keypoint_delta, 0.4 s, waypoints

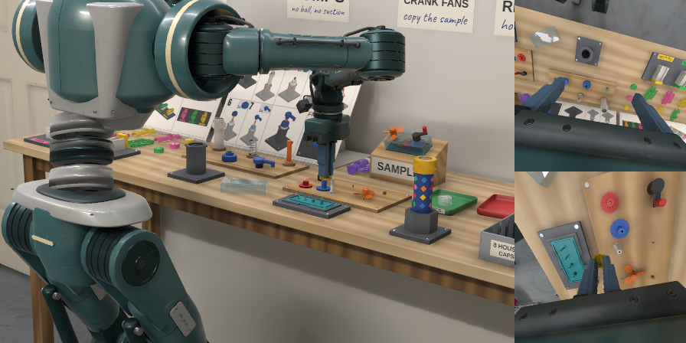R 159 493 1838, 0 100 0, 64 0 77, 10. L -176 258 2068, 0 100 0, -77 0 64, 110. Base. Camera 562, 0 26 97, 100 -1 0

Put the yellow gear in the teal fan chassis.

R456507457507500504494500489 L500500500500499500500499500
